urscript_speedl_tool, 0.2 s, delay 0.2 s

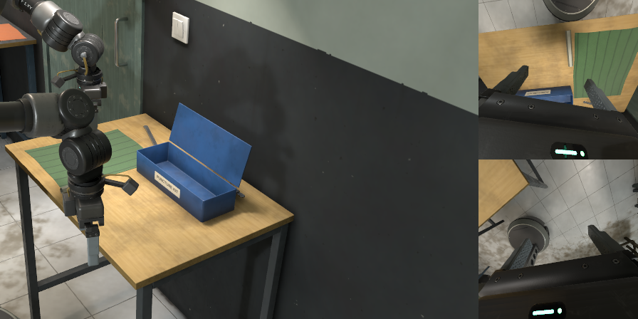R -236 731 944, 0 100 0, 36 0 -93, 110. L -344 702 1432, 0 100 0, -37 0 93, 110. Base. Camera 934, 5 48 88, 99 -10 0

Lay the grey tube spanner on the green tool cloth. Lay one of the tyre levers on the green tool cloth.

speedl(in_tool([0.004, -0.006, 0.002, 0.00, 0.00, 0.00]), a=5) # right
rq_move(0) # right
speedl(in_tool([-0.001, 0.007, -0.001, 0.00, 0.00, 0.00]), a=5) # left
rq_move(0) # left
set_base([0.072, 0.001, 0.14])
